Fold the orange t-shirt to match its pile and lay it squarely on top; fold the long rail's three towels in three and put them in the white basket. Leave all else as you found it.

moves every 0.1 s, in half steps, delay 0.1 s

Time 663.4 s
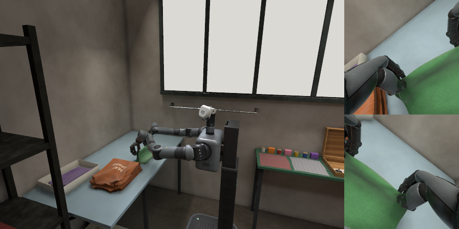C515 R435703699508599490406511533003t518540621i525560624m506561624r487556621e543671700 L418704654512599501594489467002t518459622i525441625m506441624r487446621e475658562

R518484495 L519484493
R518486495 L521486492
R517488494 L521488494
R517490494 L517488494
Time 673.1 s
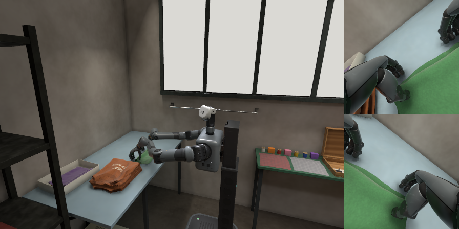C515 R430716701501600492406504533059t517508623i527583625m506583625r484583621e543677697 L415718655505600504594496467048t517485623i526421624m506421625r484420621e476665563

R498478501496500501500t499500500i500502500m500502500r500502500 L500476500t500507500i501494500m500494500r499494500
R500472500494500502500t499500500 L502470499
R506470500494500502500t500499500m500501500e509486512 L505470496e492482490
R514470497494502502500t501500500 L510470494t500501500i500499500m500499500r500499500
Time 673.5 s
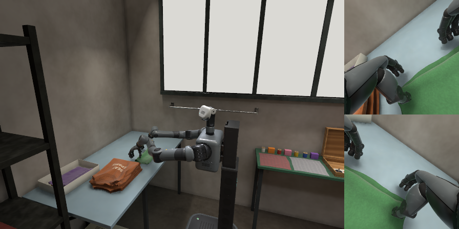C515 R430711701500599488406504533061t516508624i527585625m506585625r484585621e543676698 L415713656505600504594496467060t517492623i527415625m506415625r484415621e476663563

R521474494494500502500 L521474492
R529480491494500502500t500501500 L529478491502500499500
R531482490 L532484488
R531486490497500499500 L530486489
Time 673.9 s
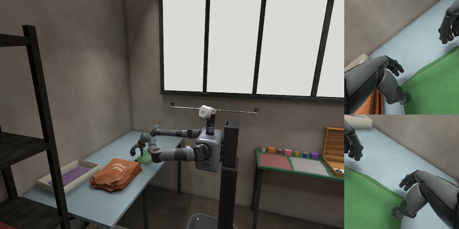C515 R435706699498599485406503533061t517508624i527585625m506586625r484586621e547675701 L420707654505600505594497467061t517492623i527415625m506414625r484414621e474661558

R528486489497500499500 L529488491
R526490490498500501500 L527490492501500497500
R521490494498500501500 L521492492
R516494496 L515494494
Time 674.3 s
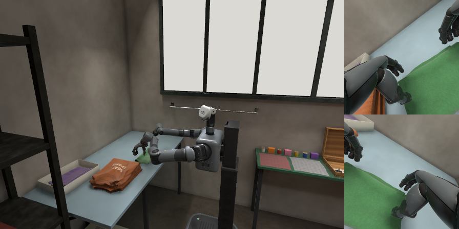C515 R441703697497599483406503533061t517508624i527585625m506586625r484586621e553675704 L426705652506600505594496467061t517492623i527415625m506414625r484414621e473661553

R507496497 L507496497500500500500
hold
hold
R500500500498500501500 L500500500
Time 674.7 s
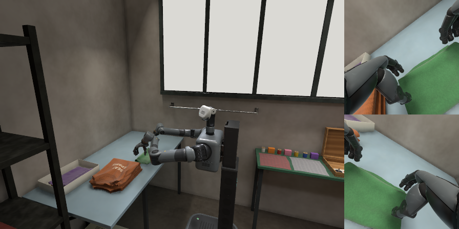C515 R442703696498599483406504533061t517508624i527585625m506586625r484586621e555675705 L428704651506600506594496467061t517492623i527415625m506414625r484414621e473661552

hold
R502500499 L502500499
R507500497 L507502497
R514502497 L516504496
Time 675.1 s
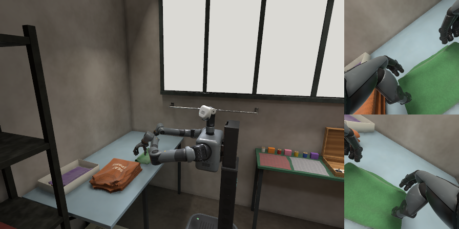C515 R443703696497598482406503533061t517508624i527585625m506586625r484586621e555675705 L428704651506600505594496467061t517492623i527415625m506414625r484414621e473661552

R521504494501500502500 L526504494501500502500
R529504491 L533504492501500504500e497502482
R535508491501500502500 L538508492
R535510491501500504500 L539510489501500502500
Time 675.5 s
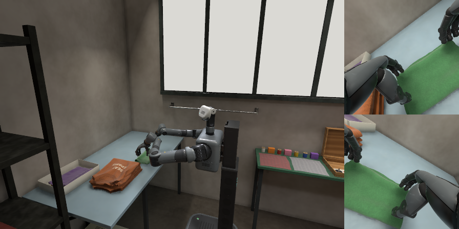C515 R449704694496598483406502533061t517508624i527585625m506586625r484586621e562677707 L435705649504600506594498467061t517492623i527415625m506414625r484414621e473663548

R533512492501500504500 L539514489501500504500
R534516489500500504500 L537516490501500504500
R531522490501500504500 L535524491501500504500
R526528490501500504500 L531528490500500504500
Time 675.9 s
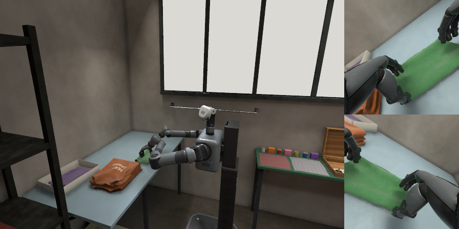C515 R455707693493598484406499533061t517508624i527585625m506586625r484586621e569678708 L442708647501600507594501467061t517492623i527415625m506414625r484414621e473665544

R519532495501500504500 L522532491500500504500
R514530497 L516530496501500504500
R507526497501500502500 L508526499
R503520497 L504520499501502502500e501504497
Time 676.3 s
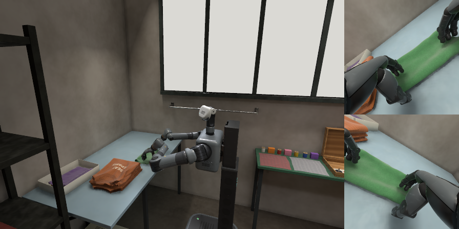C515 R459714692490598485406496533061t517508624i527585625m506586625r484586621e575681708 L447715646498600508594505467061t517492623i527415625m506414625r484414621e474670542

R502512499 L502512499e499498498
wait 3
R500500500
R500502500 L500500500
L500502500
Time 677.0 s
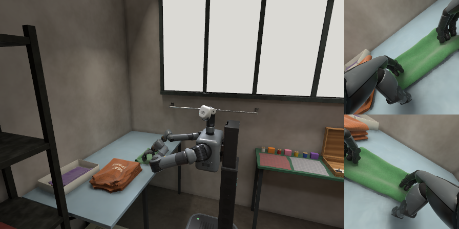C515 R459716691490598485406495533061t517508624i527585625m506586625r484586621e576682708 L447717646497600508594505467061t517492623i527415625m506414625r484414621e474670542

R500504500 L500504500
hold
R502504499 L501502497
R507504497 L506502498
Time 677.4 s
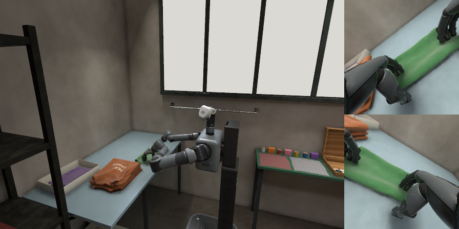C515 R459716691490598485406495533061t517508624i527585625m506586625r484586621e576682708 L447718646497600508594505467061t517492623i527415625m506414625r484414621e474670542

R511504496501500502500m500499500 L509504496
R517504494r500499500 L515504494
R522502491 L519502493
R527502492 L521502492
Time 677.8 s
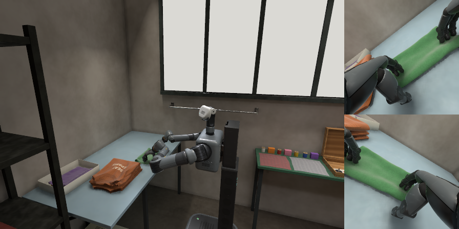C515 R461717691489598486406494533061t517508624i527585625m506586625r484586621e579683708 L449718645497600508594505467061t517492623i527415625m506414625r484414621e474671541

R529502491 L522502491
R530502489 L524502491
R528502489498500501500 L527504492500498500500
R529504491m500498500 L527504492
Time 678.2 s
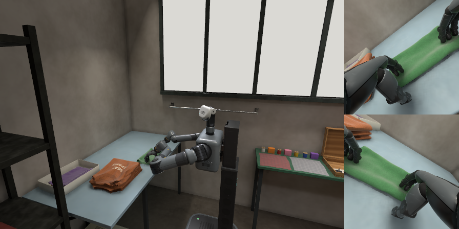C515 R467717688489598486406494533061t517508624i527585625m506586625r484585621e584682708 L454719643497600508594506467061t517492623i527415625m506414625r484414621e475672539

R531504490500500500500 L525504493500500500500m500501500
R530502489 L524504491
R528502489r500499499 L524504491500500500500
R528504489 L524502491
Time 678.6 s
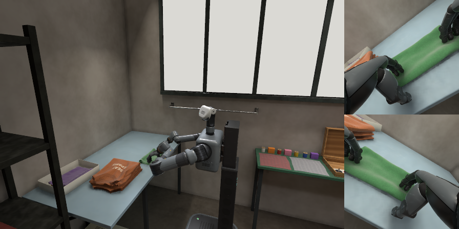C515 R474717686487598486406493533061t517508624i527585625m506585625r484585621e591681708 L460719641496600509594506467061t517492623i527415625m506414625r484414621e475674538

R528502489500500500500 L524502491500500500500
R527502492 L522504491
R525504493r500501501 L519502493r500501500
R519504493 L515502494
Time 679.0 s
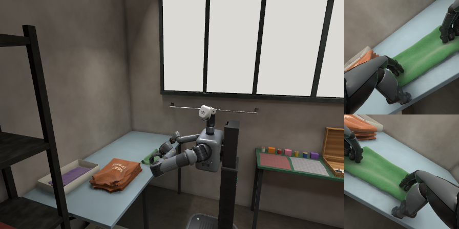C515 R480717684487598486406492533060t517508624i527585625m506585625r484584620e598679708 L465719639496599509594507467061t517492623i527415625m506414625r484414621e476676536

R513502495m500498499 L512504498m500502500
R507502497 L506502498
L502502499
Rm500499500
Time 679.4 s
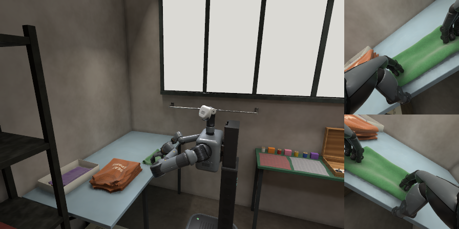C515 R483717683487598486406492533060t517508624i527585625m506585624r484585621e599679708 L468719638496599509594507467061t517492623i527415625m506415624r484415621e476676536

hold
R502502499500500500500m500500501 L500502500500500500500m500501500r500499500
R504504500500500504500 L504504499501500504500
R508506499501500508500t500498500i500502500m500502501r500502500 L507506497503500507500t500502500i500498500m500499500r500498500
R513508495502500512500 L511508496505500513500
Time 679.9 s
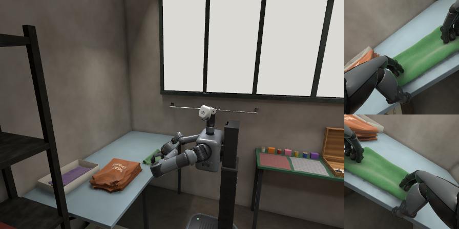C515 R483717683485598486406490533061t517508624i527585625m506585625r484586621e601679708 L468719638493599510594510467061t517492623i527415625m506415624r484414621e476676536

R515510494502500516500t500497500i500502500m500503500r500503500 L513510495506500517500i500497500m500498500r500498500
R516512496503500520500i500502500m500502500r500503500 L515512494505500519500t500502500i500497500m500498500r500498500
R518514495504500522500t500497500i500503500m500502500r500504500 L515514494506500521500t500502500r500498500
R517514494504500522500m500501500 L516514496508502521500t500503500i500497500m500498500r500497500
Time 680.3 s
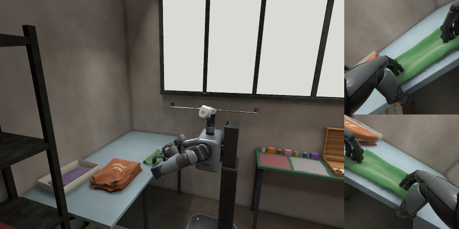C515 R486719682471595489408476532067t517506624i527588625m506590625r484590621e609683704 L470721637480597514592524468067t516494623i527411625m506411624r484411621e477679535

R515514494504500522500t500497500i500502500m500501500r500502500 L516514496508502521500i500497500e504508500
R513514495504500522500 L513512495508500521500t500502500m500499500r500498500e504508505
R511514496504498522500i500501500r500501500 L511512496509500522500t500502500i500498500m500499501r500498500e506512504
R512514498505498524500i500501500 L512514498509500522500e507514506
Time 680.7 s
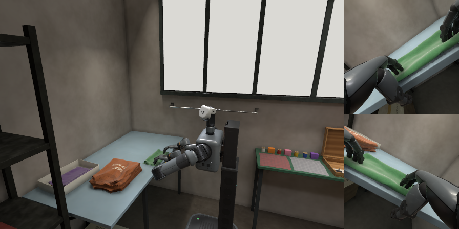C515 R489721681456589493414460530073t517503624i528590625m506593625r483593621e619691694 L473723636464591520586540469072t516496623i528408625m506408624r483408621e479681535

R512514498505500524500t500499500i500502500 L512514498506500521500
R509514496507500523500i500501500 L512512498506500521500t501501500
R509514496507498523500 L509512496509500522500m500502500
R507514497504498522500m500498500r500499500 L507514497509500522500i500501501r500501500
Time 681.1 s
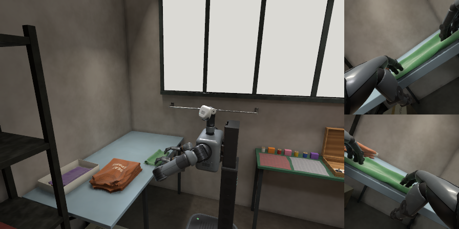C515 R490723680440580496422443527074t516502624i528592625m506594625r483594621e626700679 L475725636449582525578556472075t517498623i528406624m506406625r483406621e480684536

R507512497504500522500r500498500 L506512498509500522500i500502501m500503500r500502500
R507512497507500523500t500503500i500497500m500499500r501493500 L506512500508500521500m500504500e504508516
R507514497507500523500t500501500i500499500m500498500r500498500 L507512497506500521500t500499500i500502500m500503500r500503500
R507514497506500521500t500503500i500497500m500499500r501494500 L507512497507500523500t500496501i500499500m500501500r500504500
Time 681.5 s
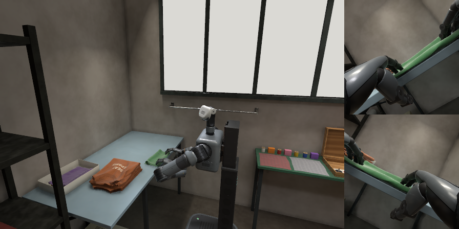C515 R492725680427569499433430523073t517503624i528591625m506594625r483592621e629708660 L476727635436571530567570476075t517498623i528407625m506407625r483407621e482687539

R506512498506500521500t501508501i500495501m500497500r501494500 L506512500509500522500t500491501i500502500m500502500
R504510499507498523500t501500500i500499500m500499500r500497500 L504510500508500521500t500499500i500503500m500503500r500502500
R504510499507498523500t500504500i500497500m500498500r500495500 L504508500508502521500t500497500i500502500m500501500r500503500e514518508
R503508501506500521500t500498499i500499500m500498500r500497500 L502506499507500523500t500502500m500502500e519526499
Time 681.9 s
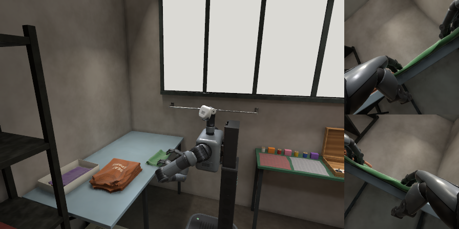C515 R493726680417555502446418518067t517507624i527589625m506592625r484590621e626713644 L477729635425557534554582481069t517493624i528408625m506407625r483409621e483690542

R502506499506500521500t500502500i500495500m500495500r501494500 L502504499507500523500t500497500i500504500m500505500r501506500e522530496
R500504500506500521500t500502500m500495500 L500504500508500521500i500504500e521530494
R498502501507500519500t500504500i500496500m500495500r501495500 L500502500507500519500i499506500m500505500r501505500e521526494
R498500501506500515500i500497500m500495500e486506492 L501500502506500515500t500497500m500505500r500505500e518520495
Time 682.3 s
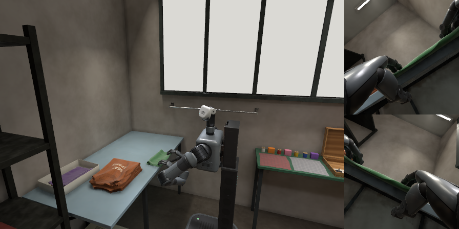C515 R493727680409541504460410514062t517508624i527585625m506588625r484586621e621715635 L477729635417542537540591486064t517491624i527411625m506411625r484413621e488696541

R498500501502500512500m500495500r500497500 L499500503504500509500i500504500m500505500
Rt500503500i500498500m500499500r500495500 L498500501502500506500i500504500m500505500
Rt500509500i500494500m500498500r500495500
Rt500501500i500499500r500497500 Lt500497500i500501500m500501500r500504500
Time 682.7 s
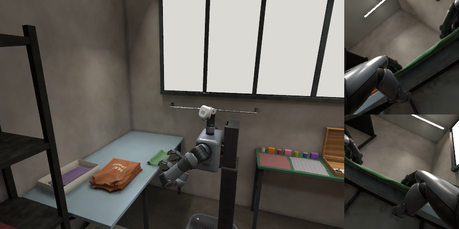C515 R492727680406535505466407512056t517512624i527583625m506585625r484583621e619716634 L477728635414536538534593488057t517489624i527415625m506415625r484416621e490698541

Rt500498500m500497500r500501500 Lt500491499i500504500m500503499r500505500
R501500502t500494500i500503500m500499500r500502500 Lt500502500i500501500m500500499r500499500e504504494
R501496502r500502500e507498508 L500496500
R500490500502502499500t500496500i500503500m500501500r500503500e511496511 L500492500i500499500r500497500e505506490
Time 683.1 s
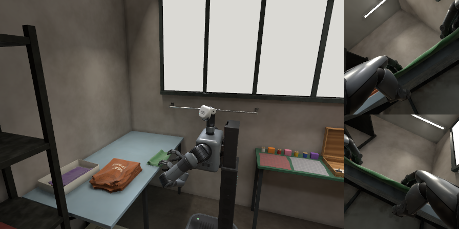C515 R492726680406535505466407512056t517511624i527583625m506584625r484584621e619716634 L477728635414536538534593488053t517486624i527416625m506416624r484417621e490699541

R496492501e506498510 L496492501t500505499i500498499m500498500r500497500e503504490
R494494502t500497500i500502500m500502500e500500511 L492494501t500503500i500497500
R490498502m500502500 L489498504i500498500
R488502502t500499500 L489502504
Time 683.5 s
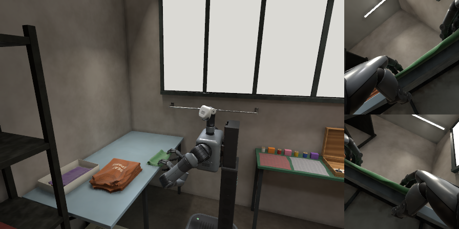C515 R491725680406535506466407512062t517508624i527586625m506586625r484586621e620716637 L475727636414536537534593488062t517493624i527414625m506414624r484413621e491699539

R489506504 L491506504
R493508503t500502500i500498500m500498500r500498500 L494508502t500498500i500502500m500502500r500503500
R498510501t500505500 L498510501t500497500m500501500
R502508499t500502500r500498500 L500510500t500492500i500505500m500502500r501506500
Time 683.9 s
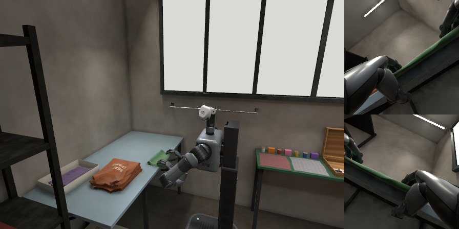C515 R489726681406535506466407512061t517508624i527585625m506585625r484586621e618717637 L474728636414536538534593488061t517492624i527414625m506414624r484414621e491699540

R506504498501500502500t500502500r501494500 L506506498t500497500m500504500r500503500
R509502496t500507500i500495500m500496500r501493500e510496503 L509502496499500503500t500497500i500503500m500502500r501506500
R512498498501500502500t500503500i500496500m500495500r500496500e515494507 L511500496t500492499i499507500m500505500r501506500
R512496498t500504500i500497500m500498500r500496500e515494505 L511498496t500497500i500504500r500505500e507508491
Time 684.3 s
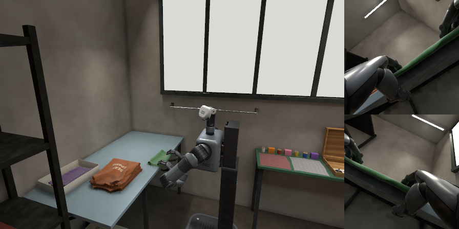C515 R491727680406534506467406511053t517513624i527582625m506584625r484582621e619717637 L475729636414535537532594488055t517487624i527416625m506415624r484417621e491700540

R506496498t499500500i500498500m500498500r500498500e509496501 L507496497t500497500i500505500m500505500r500505500
R502494499t500503500i500495500m500494500r500495500e504498500 L504494499t500498500i500505500m500505500r500505500
R500492500t500504500r500495500 L500494500t500497500m500505500r500505500
R500492500t500506500i500495500m500493500r501493500 L499494498t500497500i499507500m500507500r500505500
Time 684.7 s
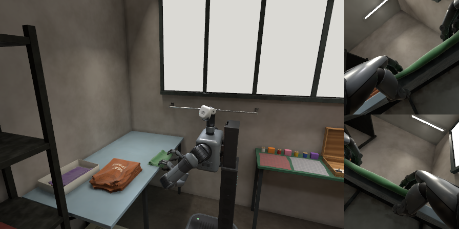C515 R492725680406533506467406511047t517515624i526579625m506580625r485579621e621716638 L476727635414535538533594488046t517482624i527420625m506420625r485421621e492701539

R500492500t500504500i499494500m500494500 L499492498t500497500m500505500r500505500
R500492500t500506500i499494500m500494500r500495500 L500492500t500497500i499508500m500507500r501508500
R502492499t500504500i499494500m500494500r500495500 L502492499t500497500r501506500
R502492499499500498500t500506500i499494500m500494500r500494500 L502492499501500497500t500494500i499507500m500507500r501506500
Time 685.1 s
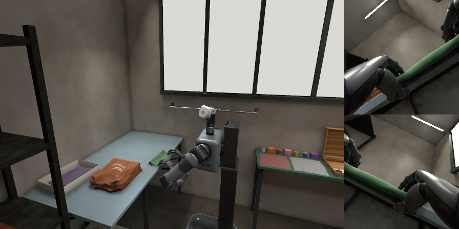C515 R492724680406533506467406511034t517521624i526572625m506573625r485573621e621716638 L476726635414535537533594488036t517479624i526427625m506427625r485427621e492700538

R502492499499500496500i499494500m500493500r500494500 L502492499t500494500i499507500r501506499
R502492499t500507499i499494499m500493499r501494500 L502492499499500496500t500494500i499507500m500507500r501506499
R502494499499500498500t500505500i499493500m500493499r501494500 L502492499i499508499r501506500
R502494499499500496500t500504500m500494499r501494500 L504494499499500498500t500496500m500506500r500505500
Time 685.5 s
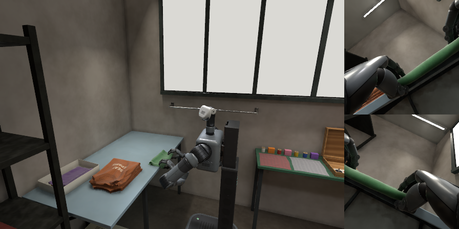C515 R493722680407535506466407512021t517528624i525565625m506565625r486566621e623715638 L477724635415537537535593488022t517473624i525434625m506433625r486434621e491700537

R502494499t500503500 Lt499496500m500506500r500505500
R502498499i500497499m500499499r500495499 Lt499495500
Rt501510497i499493498m500497499r501493499 L500500500t500493498i500505499m500502499r501507500
Rt501517494i499489496m500494498 Lt501485495i499510497m500505497r501507500
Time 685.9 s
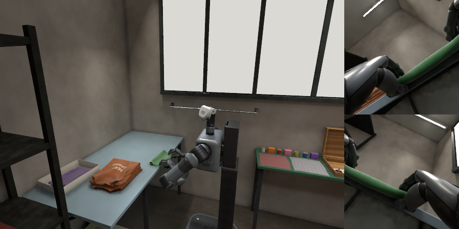C515 R493721680407537506464407512014t517531624i525560625m506562624r486560621e624714639 L477723635415537537535593487015t516469624i525438625m506438626r486438621e491699537

Rt502520493i499488496m500493498 Lt502479492i499515495m500508496
hold
Rr500497500 Lt502487495i499511496m500505498
Ri499489496m500495498r500496500
Rm500494498
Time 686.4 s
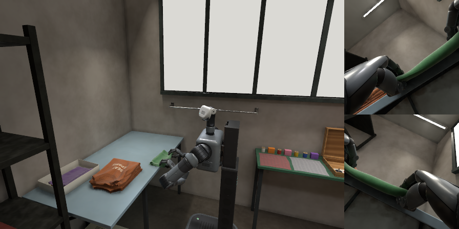C515 R493721680407536506465407512004t517538622i524557624m506559624r487557622e624714639 L477723635415537537535593488002t517460621i525441624m506441624r486442622e491699537

hold
Rt502515495r500495498 Lr500504499
Rr500494498
Ri499488496 Lr500506498
Rm500494498
Rt502515494
Rt502516494m500493498
hold
Ri499487495
hold
R498496501e499490498 L498494501499500498500e500490500
R498480501e499474498 L498478501e500472500
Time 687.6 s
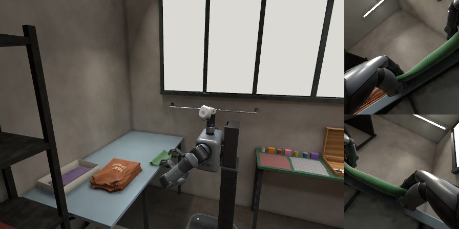C515 R493720680407536506465407512003t517538622i524557624m506558625r487555622e624714639 L477722635415537537535593487002t517460621i525441624m506441624r487443622e491699537

R500464500m500494497e500460500 L500462500i499511496e500460500
R500454500r500498499e503456501 L499454498m500505499e499456498
R503454501e501456502 L499456498e499458498
R501466502e499462498 L500466500e503462501
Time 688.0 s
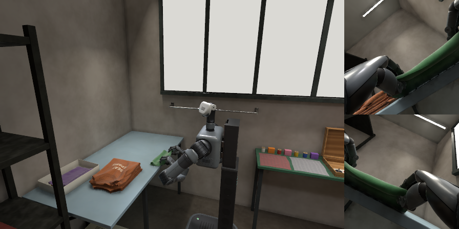C515 R493712680407537506464407512002t518538622i524557624m506557624r487551620e624707639 L477714635415538537536593487002t517460621i525442624m506442624r487448620e491692537

R500484500e497478499 L500482500t502487495i499512496r500501500e501480502
R500496500e500494500
Re500502500 Lm500505498
Lt502486495i499512496r500501499
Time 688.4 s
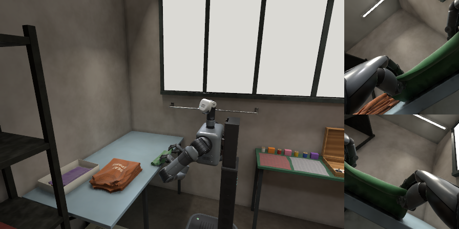C515 R493709680407537506464407512002t518538622i524557624m506557624r487550620e624702638 L477711635415538537536593487002t517460621i524442624m506442624r487449620e491687537

L500500500
hold
Lt502485495i499513496m500505498
Li499513495
R498490501499500498500 L498490501499500498500m500506498
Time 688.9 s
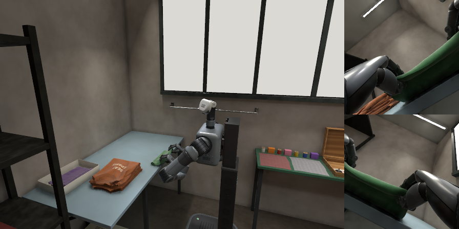C515 R493709680407537506464407512002t518538622i524557624m506557624r487550620e624702638 L477711635415538537536593487002t517461622i524443625m506442624r487450619e491687537

R494478502498500494500 L494478500498500494500t502484494
R490466502496500491500 L490466502496500491500i499513495
R486458503496500489500 L486456503496500489500
R482450503495500487500 L481450501495500487500i499514495m500506497
